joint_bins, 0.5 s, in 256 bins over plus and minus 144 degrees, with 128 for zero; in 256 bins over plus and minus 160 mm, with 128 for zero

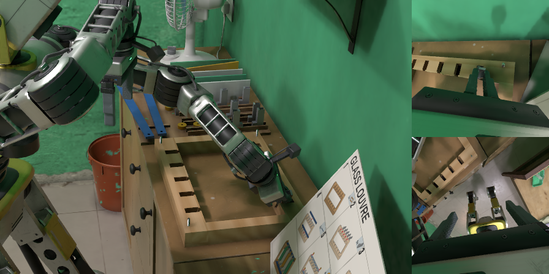R joints 125 21 -83 111 128 -95 94, 278 -24 326, 0 0 -100, 0 -100 0, 110. L joints 79 0 -93 48 -138 90 67, 633 117 73, 41 53 -74, 36 -84 -41, 13. Torso joints 376. Base. Camera 638 -1161 941, -13 86 -50, 98 18 5

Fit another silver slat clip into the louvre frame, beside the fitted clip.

128 128 128 128 128 128 128 255 128 127 128 127 128 128 127 53 128 128 128 128
